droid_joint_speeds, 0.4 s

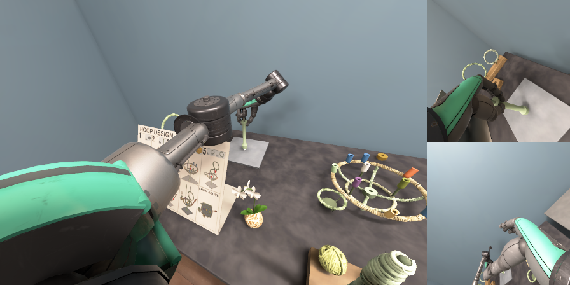R joints 35 63 19 121 -73 51 -99, 471 -222 535, 12 99 4, 99 -12 -5, 96, tips 15 -12 123, 21 106 124, 4 106 125, -13 107 122, -28 104 102. L joints 99 27 -87 28 45 -101 88, 643 468 168, -19 8 -98, 6 -99 -10, 4, tips 15 -37 123, 23 -51 123, 7 -61 125, -10 -43 56, -22 -42 51. Torso joints 181. Base. Head 48 28. Camera 152 68 522, 48 66 -57, 73 -67 -15

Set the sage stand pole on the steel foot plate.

[0.00, 0.00, 0.00, 0.00, 0.00, 0.00, 0.00, 0.00, 0.000, 0.000, 0.000, 0.000, 0.000, 0.000, 0.000, 0.000, 0.000, 0.000, 0.000, 0.000, 0.000, 0.000, 0.000, -0.03, 0.01, 0.02, -0.01, 0.01, 0.03, 0.00, 1.00, 0.000, 0.000, 0.000, 0.000, 0.000, 0.000, 0.000, 0.000, 0.000, 0.000, 0.000, 0.000, 0.000, 0.000, 0.000, 0.000, 0.000, 0.000, 0.000, 0.00, 0.00]
